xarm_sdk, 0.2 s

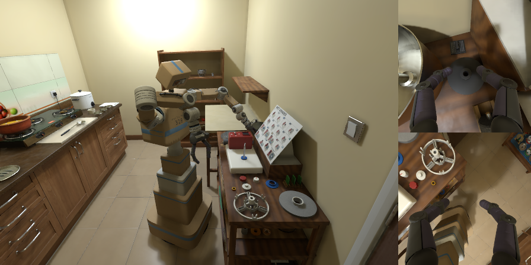R 400 -339 282, 31 -15 -94, -43 -90 0, 59, tips 0 -38 146, 0 38 147. L 582 449 73, 66 9 -74, 13 -99 0, 47, tips 0 32 146, 0 -32 146. Base. Camera 732 -1087 822, -38 82 -43, 91 41 -4
right.set_servo_cartesian([399.6, -339.4, 282.4, -180.0, -20.0, -25.2])
right.set_gripper_position(401)
right.move_thumb(0.0, -38.4, 146.3)
right.move_index(0.0, 37.7, 146.7)
left.set_servo_cartesian([582.3, 448.5, 72.5, -180.0, -42.1, 7.7])
left.set_gripper_position(320)
left.move_thumb(0.0, 32.1, 146.0)
left.move_index(0.0, -31.9, 146.5)
base.move(0.0, 0.0, 0.0)

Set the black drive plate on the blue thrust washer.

right.set_servo_cartesian([399.5, -339.5, 282.4, -179.9, -20.0, -25.3])
right.set_gripper_position(405)
right.move_thumb(0.0, -39.1, 146.3)
right.move_index(0.0, 37.9, 146.7)
left.set_servo_cartesian([583.1, 448.0, 53.8, -180.0, -42.1, 7.7])
left.set_gripper_position(323)
left.move_thumb(0.0, 32.3, 146.1)
left.move_index(0.0, -31.9, 146.3)
